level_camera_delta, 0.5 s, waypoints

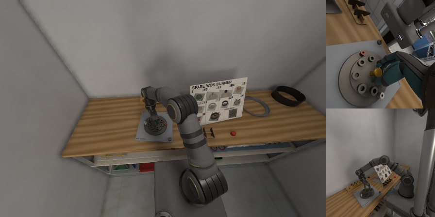R -54 627 422, -7 98 20, 34 21 -92, 29, tips 13 18 105, 21 60 106, 6 60 105. Base. Camera 694, 0 76 65, 100 0 0

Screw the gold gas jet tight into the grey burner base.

R500500500500500500477t500507499i499492500m500493500 B500500500
